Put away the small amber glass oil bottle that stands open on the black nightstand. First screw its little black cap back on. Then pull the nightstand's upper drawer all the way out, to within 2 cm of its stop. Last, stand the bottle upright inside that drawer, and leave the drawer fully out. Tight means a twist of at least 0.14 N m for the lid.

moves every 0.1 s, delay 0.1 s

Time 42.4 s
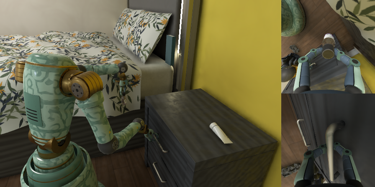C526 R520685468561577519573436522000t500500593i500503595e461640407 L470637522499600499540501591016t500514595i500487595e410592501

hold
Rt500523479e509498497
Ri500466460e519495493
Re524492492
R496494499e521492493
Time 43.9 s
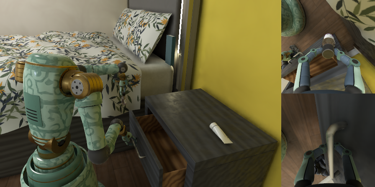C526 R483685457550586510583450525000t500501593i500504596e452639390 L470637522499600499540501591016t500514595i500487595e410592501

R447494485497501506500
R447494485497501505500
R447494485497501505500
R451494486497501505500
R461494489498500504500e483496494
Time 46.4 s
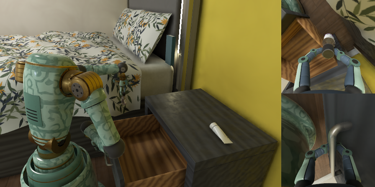C526 R447686446538592503589462527000t500503592i500506597e473635400 L470637522499600499540501591016t500514595i500487595e410592501

Re523491534
Rt500519483i500464463e520490535
R493494499t500510493i500478487e513492527 L498499494500501500500
Rt500499500i500500501 L498499487500503500500
R495494499t500497500i500501500 L498499474501507500500e494504502
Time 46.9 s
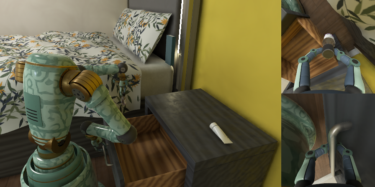C526 R447685446538592503589462527000t500503593i500508598e482631412 L470637521499600499541501591016t500514595i500487595e409593501

R497494500t500495500i500501499 L499500460501510499500e494507502
R500496501t500485502i500506497 L500501450500512500500
R501498501t500479502i500506496 L500501446499514500500
R501499501t500485502i500506496 L500507446499515500500
R501499501t500493501i500503498 L500517449500515500500
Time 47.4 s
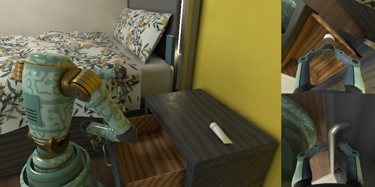C526 R446684446538592503589463527026t500482595i500519596e482631413 L470639495500600500562501579016t500514595i500487595e407598500

R499495500i500501500 L500531460500511500500
R497490499i500499502 L500543474
R494484499i500499501 L499550487
R493478500t500499501 L499553495
R494473500 L499550499i500538464
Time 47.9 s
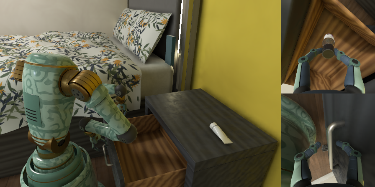C526 R445678446538592503589462527028t500481596i500520597e482631413 L470662482499600499569501572016t500514595i500487595e409610492

R496469500e510492522 L499545500
R497465500e521475552 L499541500
R499462500500500500500e522461569 L499538501
R501462499e515458562 L499533500
R501471499e507469540 L498523500
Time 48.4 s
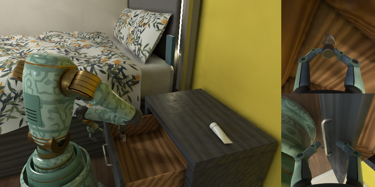C526 R444660446538593504589463527029t500480597i500520596e489617437 L470684482499600499569501572016t500514595i500487595e412617482

R500482499e502481522 L499513500
R499492500 L499508499
R500497500 L499507499
R499499500500500499500
hold
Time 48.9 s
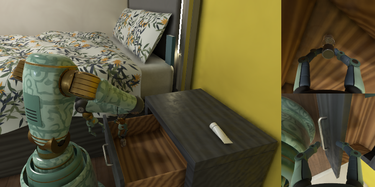C526 R444655446538592503589462527029t500480597i500520596e490613443 L470690482499600500569501572016t500514595i500487595e414617478

hold
Lt500473484i500537467
Lt500486494i500523488
L499499500t500501500i500500501
Lt500502500i500498500
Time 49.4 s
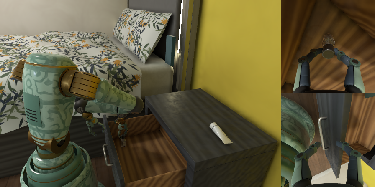C526 R444655446539592503589462527029t500480597i500520596e490613443 L470690482499600500569501572018t500516595i500486595e414617478

L499498500t500503500i500496500
L498492499t500508500i500491500
L498484500t500505501i500495501
L499475500t500515501i500485501
L499466500t500513501i500486501
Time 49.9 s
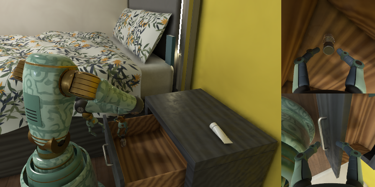C526 R444655446538592503589462527029t500480597i500520596e490613443 L470684482500600500569501572037t500525596i500477597e412617483

L499456499i500488500
L499448499e494482524
L499447500t500502500
L499451500
L499463500
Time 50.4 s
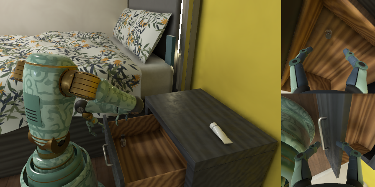C526 R444655446539592503589462527029t500480597i500520596e490613443 L470658482500600500569500572059t500535596i500465597e408608494

L499477500
L499489499
L499496499
hold
hold
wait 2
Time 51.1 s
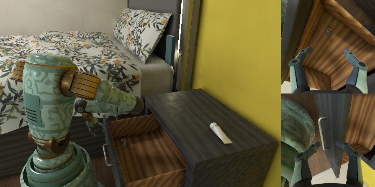C526 R444655446539592503589462527029t500480597i500520596e490613443 L470652482499600500569501572059t500536596i500465597e408606495

L500500500
hold
hold
hold
hold
hold
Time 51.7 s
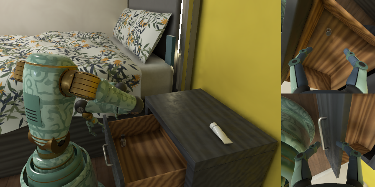C526 R444655446539592503589462527029t500480597i500520596e490613443 L470653482499600500569501572059t500536596i500465597e409606495

hold
hold
hold
hold
hold
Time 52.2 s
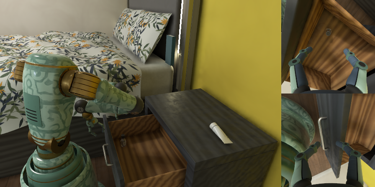C526 R444655446539592503589462527029t500480597i500520596e490613443 L470653482499600500569501572059t500536596i500465597e409606495

done
